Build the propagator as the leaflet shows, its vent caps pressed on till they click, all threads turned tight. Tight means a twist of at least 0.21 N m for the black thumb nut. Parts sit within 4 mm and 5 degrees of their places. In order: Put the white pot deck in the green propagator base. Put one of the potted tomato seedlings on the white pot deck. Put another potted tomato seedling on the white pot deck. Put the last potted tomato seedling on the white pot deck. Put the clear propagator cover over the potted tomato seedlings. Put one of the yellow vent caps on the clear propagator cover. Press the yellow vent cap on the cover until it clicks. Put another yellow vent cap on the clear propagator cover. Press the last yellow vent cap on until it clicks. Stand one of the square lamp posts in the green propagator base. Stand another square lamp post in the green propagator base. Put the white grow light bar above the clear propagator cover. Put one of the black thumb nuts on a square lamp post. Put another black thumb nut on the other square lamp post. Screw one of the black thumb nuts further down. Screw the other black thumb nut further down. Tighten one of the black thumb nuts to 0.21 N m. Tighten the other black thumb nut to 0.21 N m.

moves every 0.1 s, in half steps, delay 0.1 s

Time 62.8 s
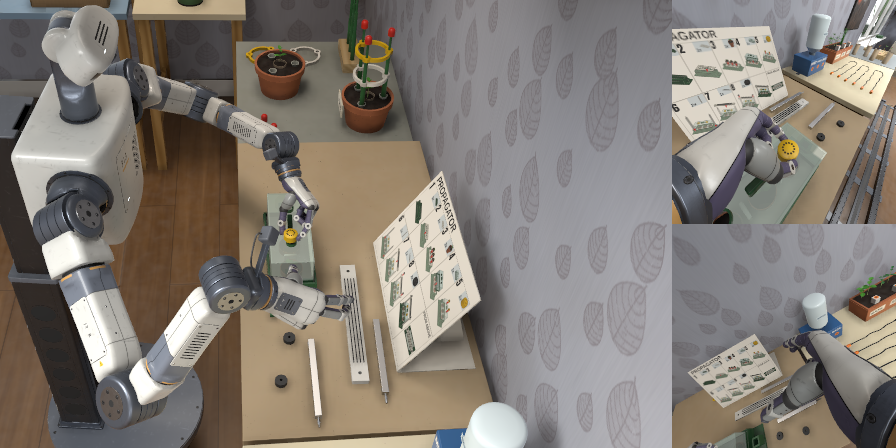C545 R513762471530557576585519452096t515488623i524605624m506606625r490540566l479539560e432799434 L499836574473575439409501540018t515477624i515433625m507455562r490457556l478459551e430811670

L504508498
L500512500
L498512501
L500512500
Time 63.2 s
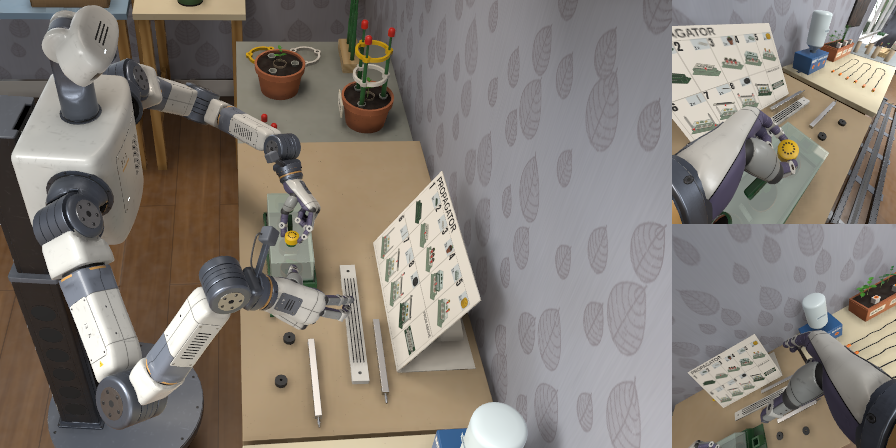C545 R513762471530557576585519452096t515488623i524605624m506606625r490540566l479539560e432799434 L499837574473575440409500540018t515477624i515433625m507455562r490457556l478459551e430812669

L500512500
L500510500
L500506500
hold
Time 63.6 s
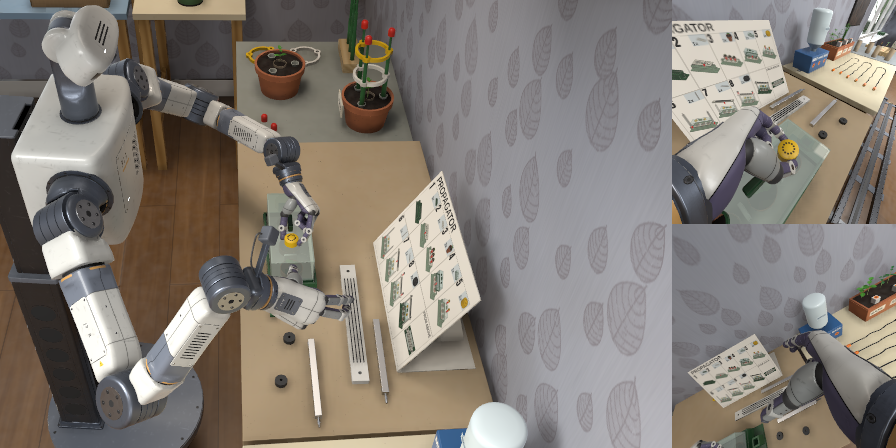C545 R513762471530557577585519452096t515488623i524605624m506606625r490540566l479539560e432799434 L499839574473575440409500541018t515477624i515433625m507455562r490457556l478459551e429812669

hold
Lt501487497i501512497
Lt500494499i500505499
Lt500501500i500499500
Lt500503500i501497500
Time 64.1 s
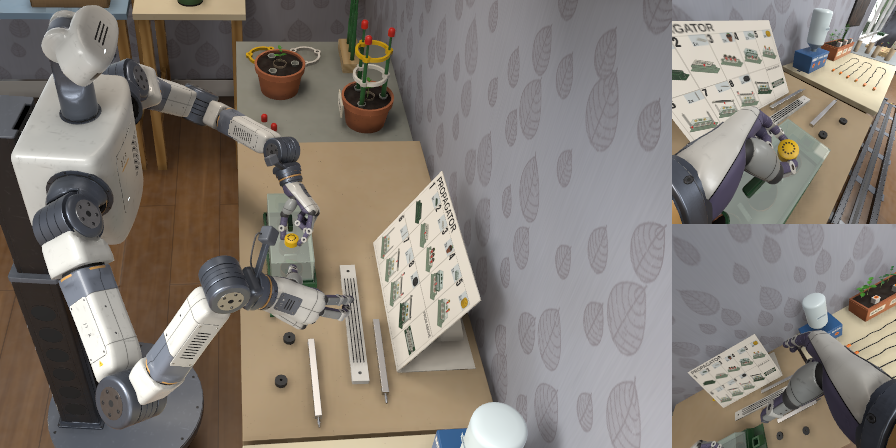C545 R513762471530557577585519452096t515488623i524605624m506606625r490540566l479539560e432799434 L499839574473575439409500540019t515478624i515433625m507455562r490457556l478459551e429812669

Lt500504500i501495500
Lt499505500i500493500m500501504r500501504l500500502
Lt499505500m500502507l500501503
Lt499505500m500501508r500502507l501502506
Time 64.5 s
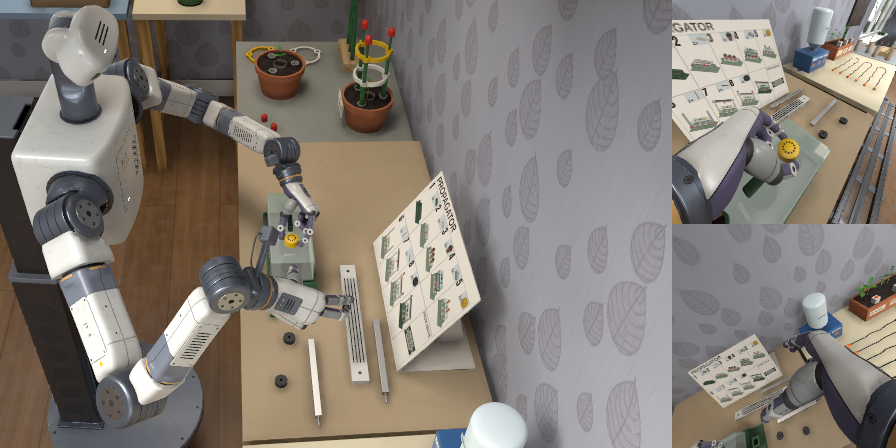C545 R513762471530557577585519452096t515488623i524605624m506606625r490540566l479539560e432799434 L499840574473575440409500540025t516481624i515426625m507456565r490458558l478459552e429812669

Lt499504500m499500507
L500500500m499500505r499500503l500500503
Li500499500r500500502l500500502
L500494500t499501500r500500502l500500502
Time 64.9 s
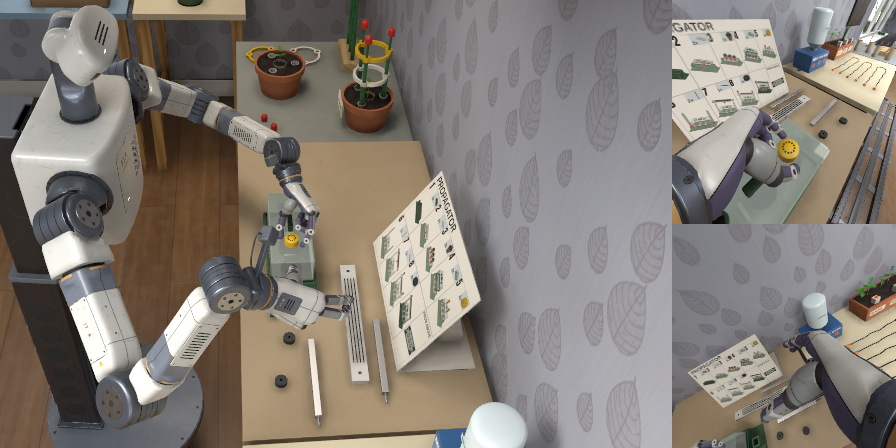C545 R513762471530557577585519452096t515488623i524605624m506606625r490540566l479539560e432799434 L499840574473575440409500540029t516485624i515425625m506457573r490459563l478460557e429812669

L500488500t499499501r500501503
L500474500t500495500i500503500r500501501
L500464500t501490499i501509499m500500498r500500498l501500499
L500470500t500499500i500499501m500500501r500500501l500500501
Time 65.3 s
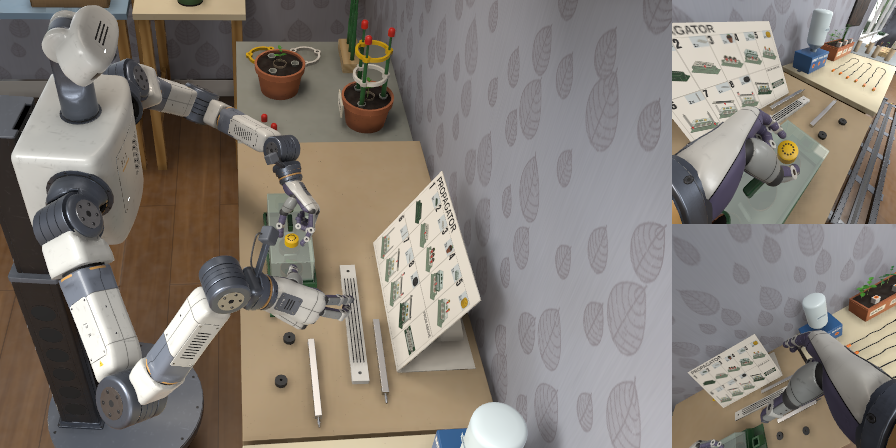C545 R513762471530557576585519452096t515488623i524605624m506606625r490540566l479539560e432799434 L499836574473575440409500540027t515483624i515425625m506457574r490460566l478460559e430811670

Lr500500501
hold
hold
Lt500496500i500505500
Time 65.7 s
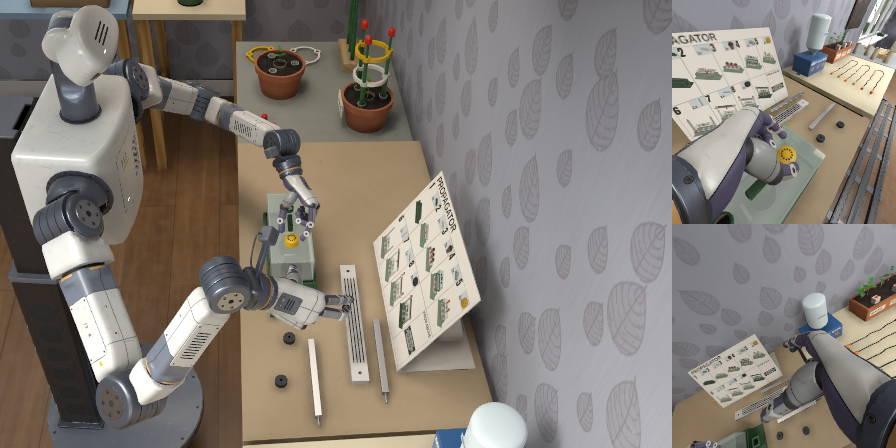C545 R513762471530557576585519452096t515488623i524605624m506606625r490540566l479539560e432799434 L499833574473575440409500540028t515483625i515423626m506457575r490460566l478460560e431811670

L500498500t500494500i500506500
L498496501t500494500i500507500
L498496501t500495500i500507500
Lt500495500i500507500
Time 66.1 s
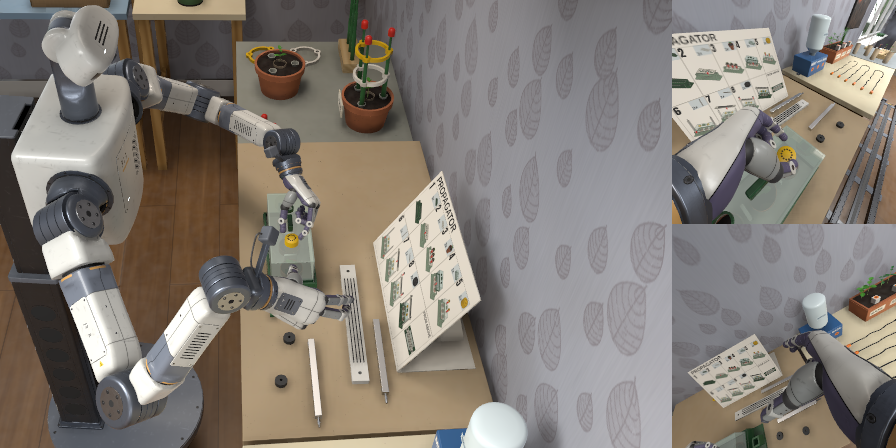C545 R513762471530557577585519452096t515488623i524605624m506606625r490540566l479539560e432799434 L499833574473575440409500540018t515476625i516431626m506457575r490460566l478460560e431810670

Lt500496500i500507500
L500504500t500495500i500507500
L500508500t500495500i500507500
L499510498t500495500i501508500
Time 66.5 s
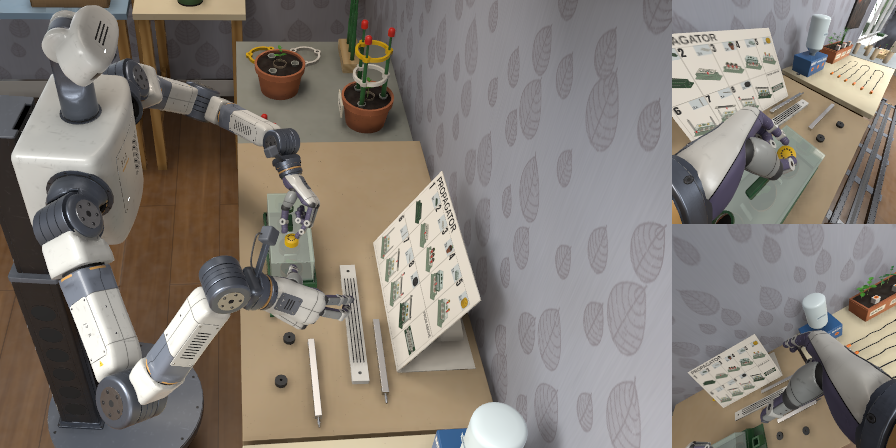C545 R513762471530557577585519452096t515488623i524605624m506606625r490540566l479539560e432799434 L499833574473575440409500540008t515471625i516439626m506457575r490460566l478460560e430811670

L500510500t500495500i501508500
L500510500t500495500i501508499
L498512501t500495500
L498514501t500497499i501505499
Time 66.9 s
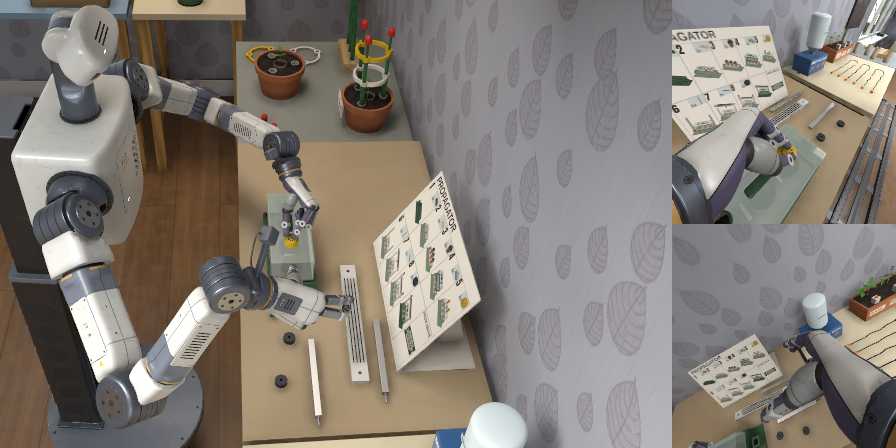C545 R513762471530557576585519452096t515488623i524605624m506606625r490540566l479539560e432799434 L499835574473575439409500540000t516467625i517448626m506457575r490460566l478460560e430811670

L499516503t499492497i501508497m500500498r500500498l501500498
L499520503m500500497r500500497
L497524504l500500497
L497526504m500500497r500499498
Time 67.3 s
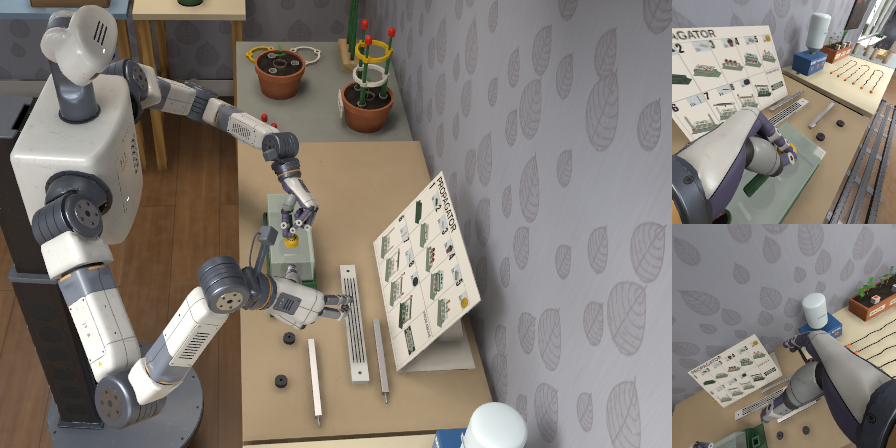C545 R513762471530557577585519452096t515488623i524605624m506606625r490540566l479539560e432799434 L498836574474575439409501540000t518467625i518456623m506457572r490460564l479460558e429811670

L495530504t498491497m500500497r500499498l500500498
L495532504t498489497i500501499r500499498l500499498
L495538504t499488497i501502499m500500497r500500497
L494542505t499487496i501504498r500499497l500499498
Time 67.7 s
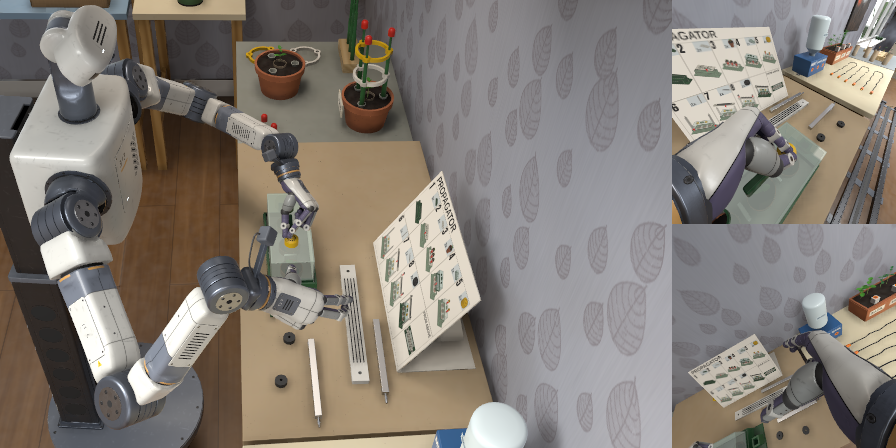C545 R513762471531557577585519452096t515488623i524605624m506606625r490540566l479539560e432799434 L498836574475574438408502540000t518467625i518457623m506457569r490459561l478460555e429812670

L492544506t498486496m501500497
L492544506t498485495i500505497m501499498r500499498l500500498
Lt498483495i501507497m500499498
L505504502500500500500t498482494i501508496m500499498r499499498l500499498
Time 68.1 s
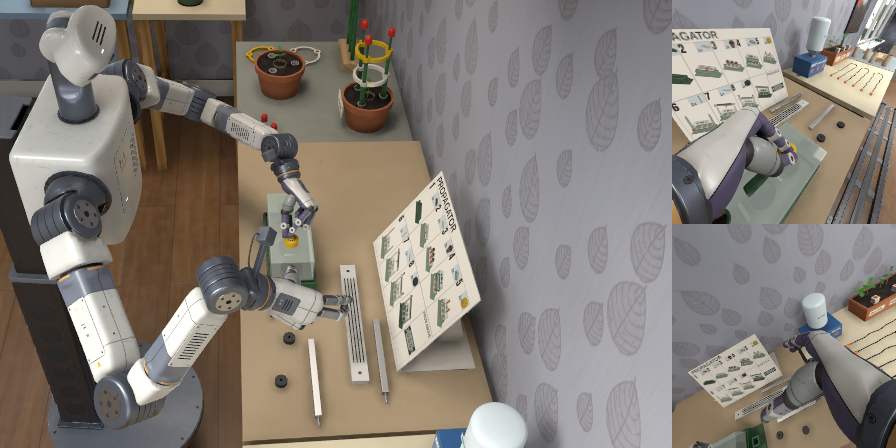C545 R513762471531557577585519452096t515488623i524605624m506606625r490540566l479539560e432799434 L498836575475574438408503540000t520467625i520457623m507456566r490458558l478459553e428812670

hold
Lt496480493i498512494m500500498r500499498
hold
Li502511494l500500499
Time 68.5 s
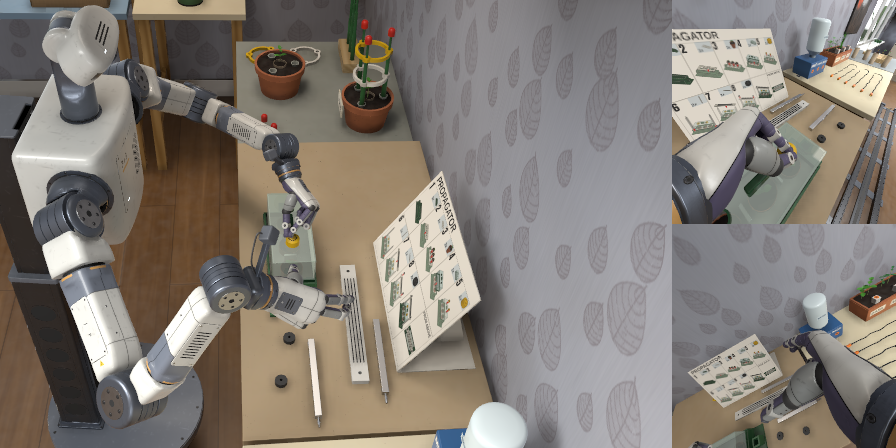C545 R513762471530557577585519452096t515488623i524605624m506606625r490540566l479539560e432799434 L499836575475574437408503540000t518466625i519456623m506455563r490457556l478458552e428812670

R502502499
L503502501
L503502501i502513494
L503502501500500500500
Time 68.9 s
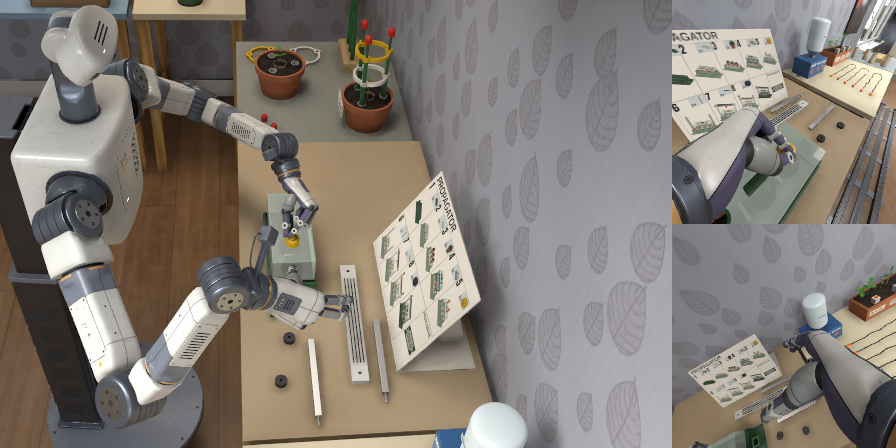C545 R513762471530557576585519452096t515488623i524605624m506606625r490540566l479539560e432799434 L499836575475574437408503540000t517465624i518456623m506456563r490457556l478458551e428812670

hold
Lt500483494i502510495
L504504500t498497498i499494501m500500503r500502502l501500501
L504506500t498517500i497467504m500501508r500501504l501502506
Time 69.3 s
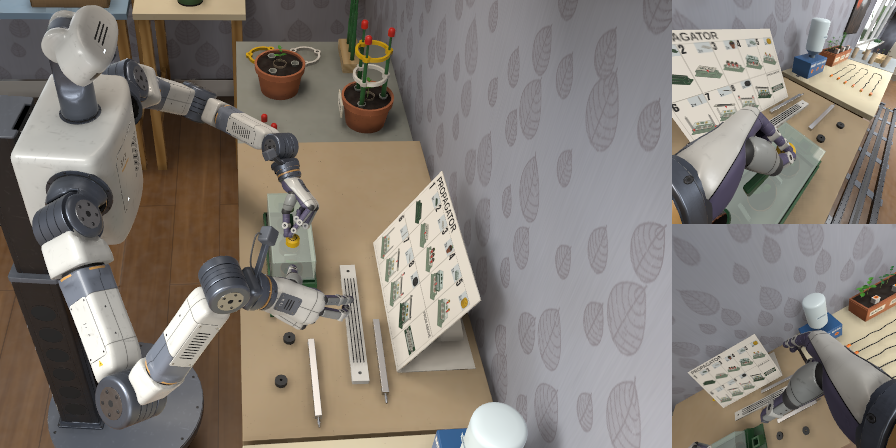C545 R513762471530557577585519452096t515488623i524605624m506606625r490540566l479539560e432799434 L499836575475573437408503540000t517466624i518455623m506456564r490457556l478458551e428812670

Lt498528500i497459502m500500508r500502508l501502505
Lt498527500i497458501m500500506r500501505
L502508499t499515500i498463498l500500502
Lt500504500i500490499m500500503r500500502
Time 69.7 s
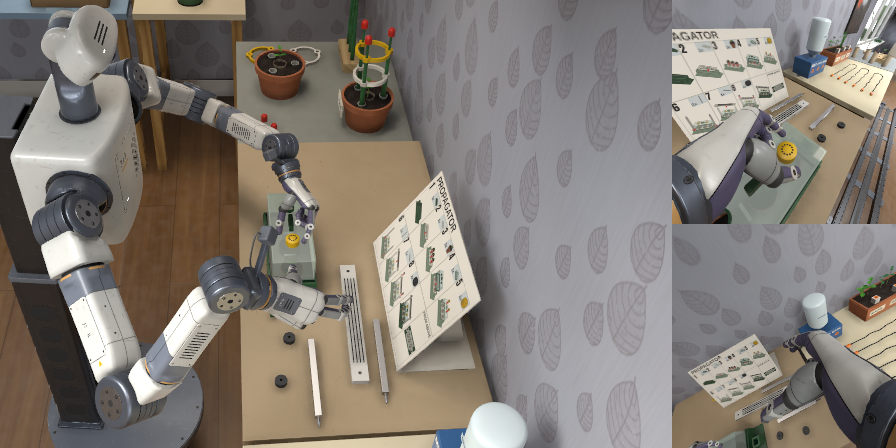C545 R514762471530557576585519452096t515488623i524605624m506606625r490540566l479539560e432799434 L499837575475574437408503540044t515492624i515411625m506456572r490459563l478460556e428812670

Li500502500l500500502
Li500507501r500500502
Lr500500502l500500502
hold
